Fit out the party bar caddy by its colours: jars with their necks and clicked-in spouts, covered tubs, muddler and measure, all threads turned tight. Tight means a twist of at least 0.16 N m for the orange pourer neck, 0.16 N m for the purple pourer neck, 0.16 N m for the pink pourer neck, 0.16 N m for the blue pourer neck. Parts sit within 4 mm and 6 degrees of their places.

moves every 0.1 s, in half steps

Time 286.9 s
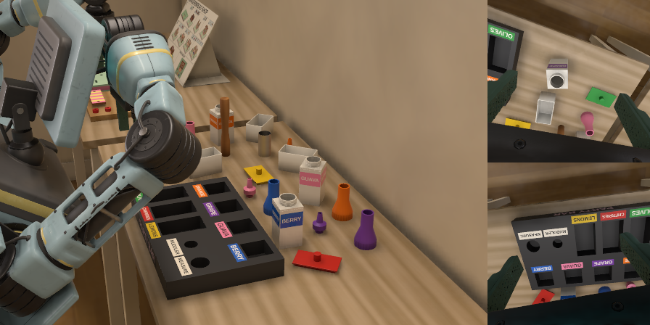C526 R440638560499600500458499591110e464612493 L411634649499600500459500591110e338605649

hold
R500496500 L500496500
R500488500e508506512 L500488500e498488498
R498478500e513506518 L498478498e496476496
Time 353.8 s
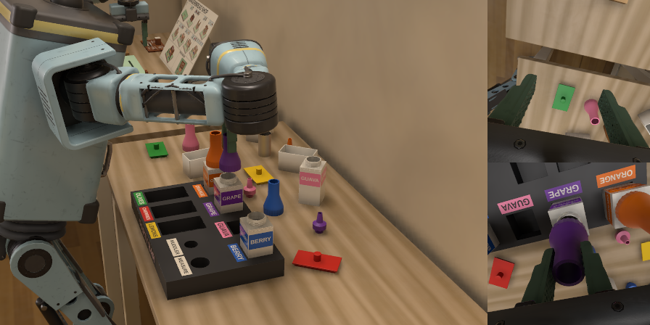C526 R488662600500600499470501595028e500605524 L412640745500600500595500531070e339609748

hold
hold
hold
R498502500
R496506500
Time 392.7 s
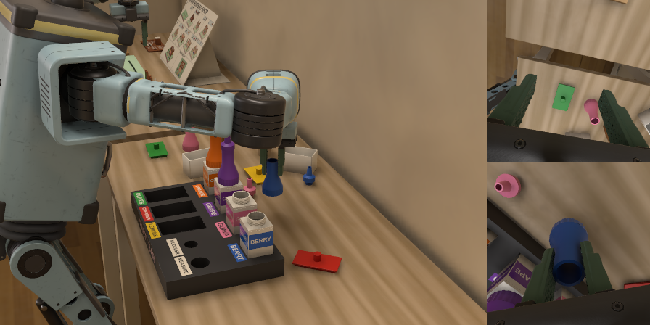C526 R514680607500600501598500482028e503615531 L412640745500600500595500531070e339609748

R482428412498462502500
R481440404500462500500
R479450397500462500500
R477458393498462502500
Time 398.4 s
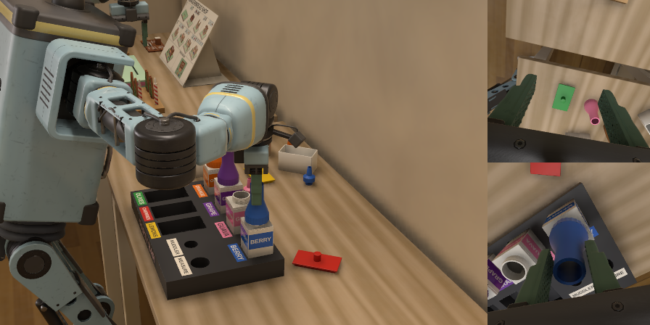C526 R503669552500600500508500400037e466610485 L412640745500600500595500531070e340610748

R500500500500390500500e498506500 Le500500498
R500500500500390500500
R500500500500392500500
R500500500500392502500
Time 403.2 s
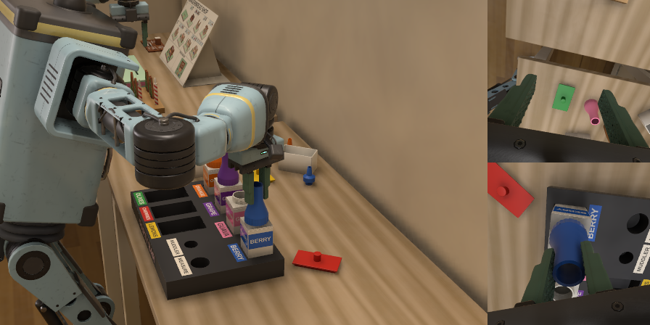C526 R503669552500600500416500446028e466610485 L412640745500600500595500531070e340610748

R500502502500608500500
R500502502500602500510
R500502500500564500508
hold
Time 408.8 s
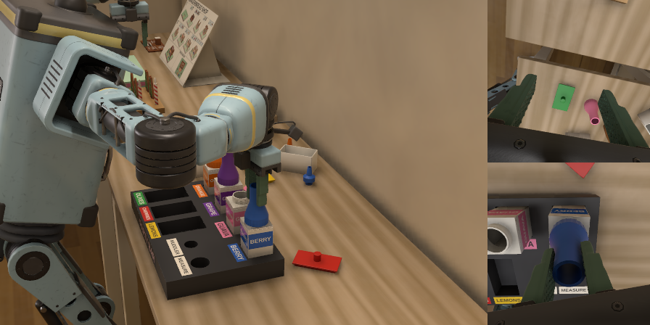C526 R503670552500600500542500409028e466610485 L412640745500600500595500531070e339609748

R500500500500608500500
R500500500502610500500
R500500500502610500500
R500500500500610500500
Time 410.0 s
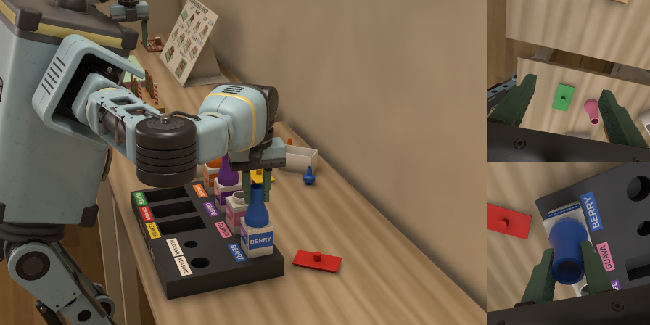C526 R503670552500600500402500482028e466610485 L412640745500600500595500531070e339609748

R500500498500500500511
hold
hold
hold
R500498500
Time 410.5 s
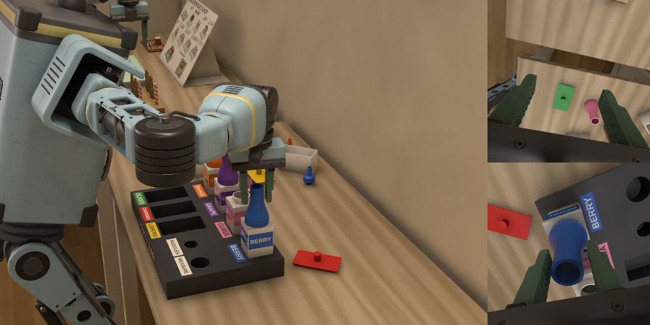C526 R503670552500600500402500482040e466610485 L412640745500600500595500531070e339609748

R500480500
R500458502
R500426504500498500500
R502400510500496500500
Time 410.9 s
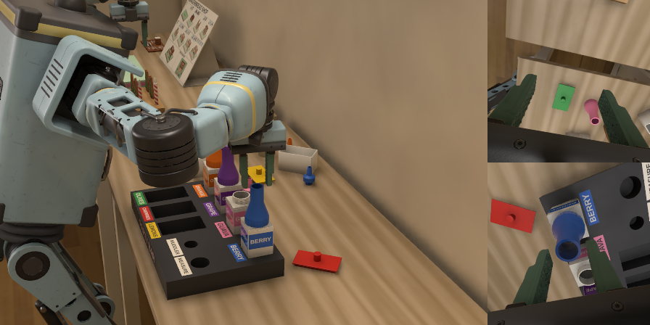C526 R503658553500600500402500481040e466609485 L412640745500600500595500531070e339609748

R509390522500490500500
R515396540500486500518
R526428569500486502500
R537468595500486502500e603524595
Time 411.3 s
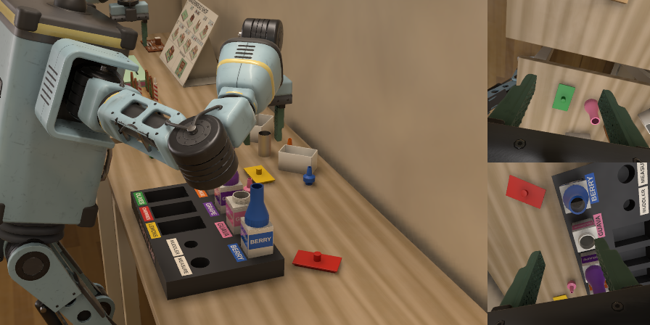C526 R508640564500600500404500471058e481615495 L412640744500600500595500531070e339609748

R543504609500484500500e585502590
R543524611500484500500e568486584
R541536609500484500500e556480580
R543538609500484498500e553486591
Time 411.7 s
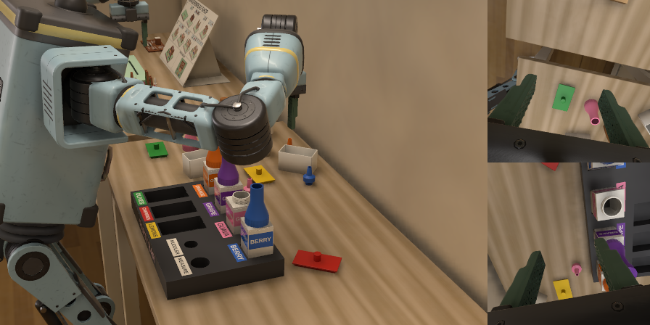C526 R517644588500600500408500460058e497613515 L412640745500600500595500531070e340610748

R543538611500486498500e547488593
R543540613502486500500e541494597
R543536611502484500500e533502599
R543538609502484500500
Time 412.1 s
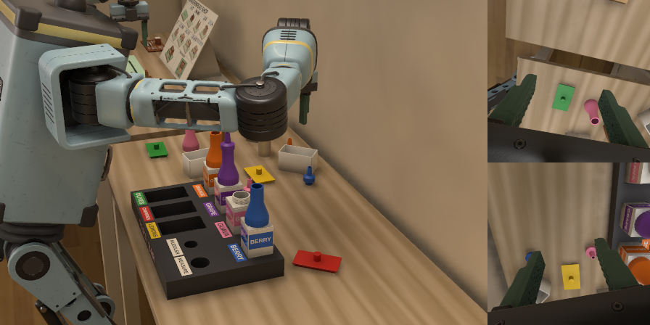C526 R526652612499600500413499450058e505612536 L412640745500600500595500531070e339609748

R543540611502484498500
R543542611500486498500
R541546611500486500500
R539554605502484500500
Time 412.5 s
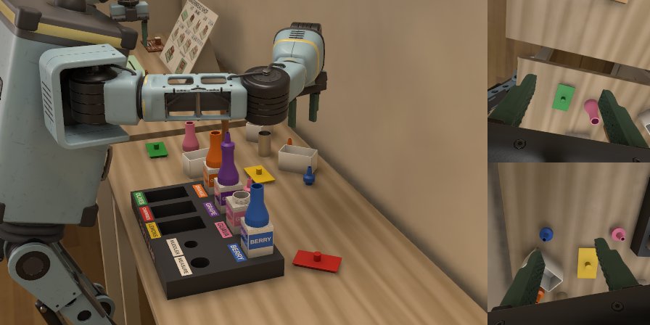C526 R535661635499600499419499441058e508614561 L412640745500600500595500531070e339609748

R535574589502484500500
R528594571502484498500
R517608548502486498500
R511610528502486500500
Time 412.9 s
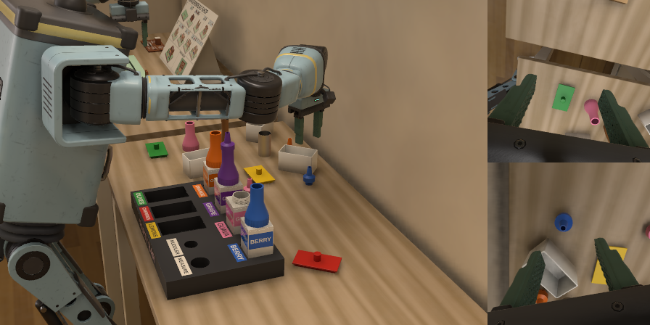C526 R540680649500600500426500432058e505622580 L412640745500600500595500531070e339609748

R506590512500490500500
R502562504
R500530500
hold
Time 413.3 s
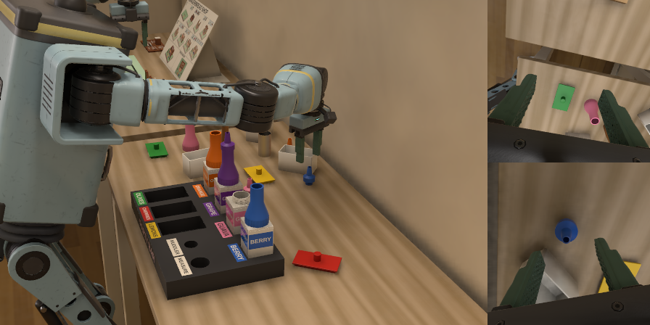C526 R541692650500600500429500430058e503628583 L412640745500600500595500531070e339609748

hold
hold
R504518500
R508540500
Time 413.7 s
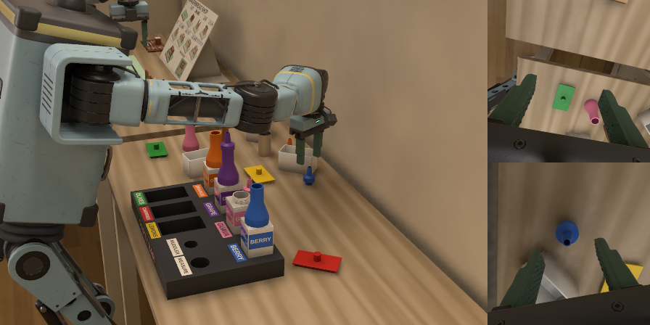C526 R541694650500600500429500430058e502629584 L412640745500600500595500531070e339609748

R506562500
R504570498
R502558500
R500540500
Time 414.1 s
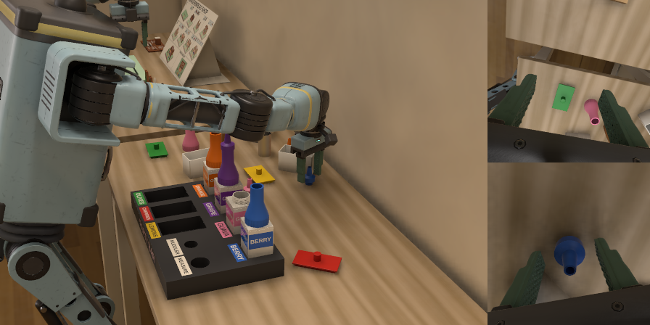C526 R542707650500600500429500430058e499635587 L412640745500600500595500531070e339609748

R500520500
hold
hold
R500498500502500500466
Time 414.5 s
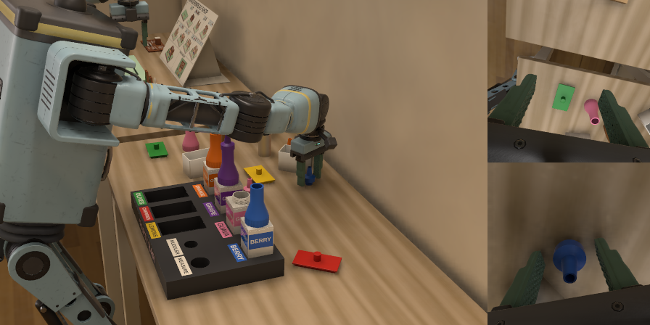C526 R542709650500600500429500430055e499636588 L412640745500600500595500531070e339609748

hold
hold
hold
hold
hold
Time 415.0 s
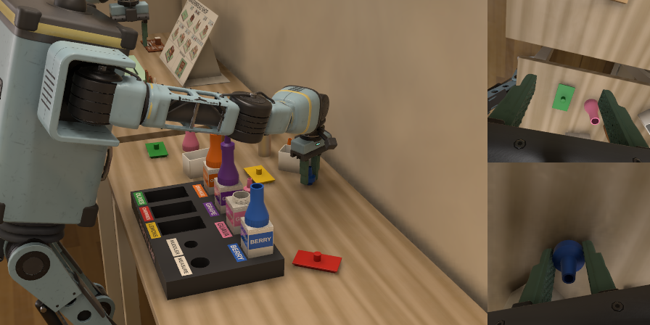C526 R542709649500600501429500430032e499636587 L412640745500600500595500531070e339609748

R500482498
R498462494500498500490
R489442472
R478434445
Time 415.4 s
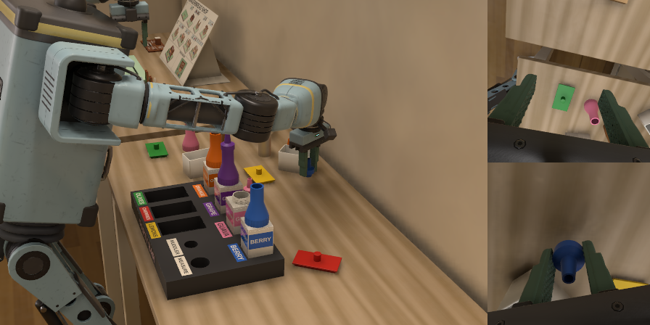C526 R540700646500600501429501429031e502633581 L412640745500600500595500531070e339609748

R472434421500500500500
R463442407498498500500
R459448401
R459448399
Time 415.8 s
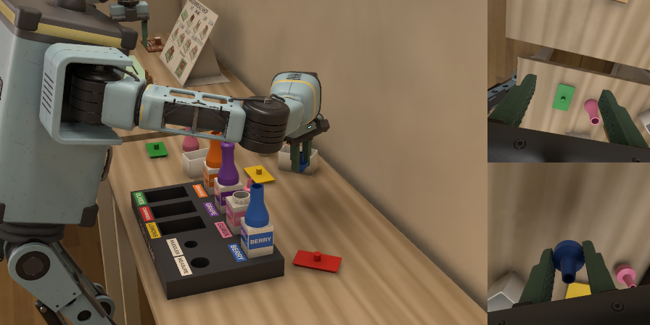C526 R532687626501600500430501429031e507628556 L412640745500600500595500531070e339609748

R459450399500498502500
R459450397e485470392
R459452397498498502500e477468397
R459452397498498502500
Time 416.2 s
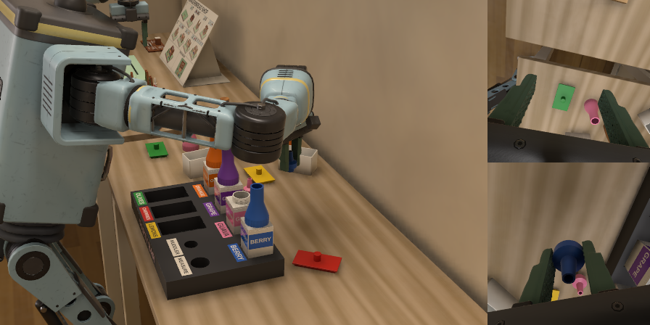C526 R524676604501600500431501428031e504622532 L412640745500600500595500531070e339609748

R459452399
R459450399500498502500
R459450399500496502500
R459450397
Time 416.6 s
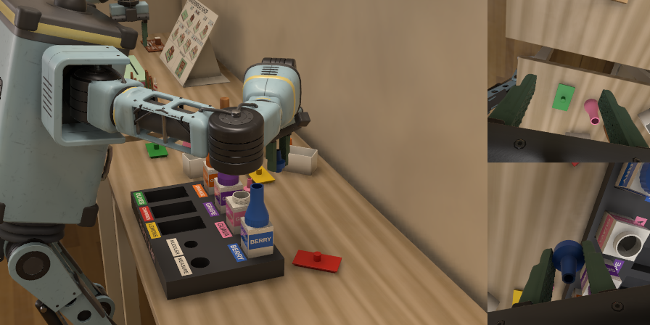C526 R515665582500600501433501426031e494617511 L412640745500600500595500531070e339609748

R459450399498498500500
R461450399498498500500
R461456401
R461466405500498502500
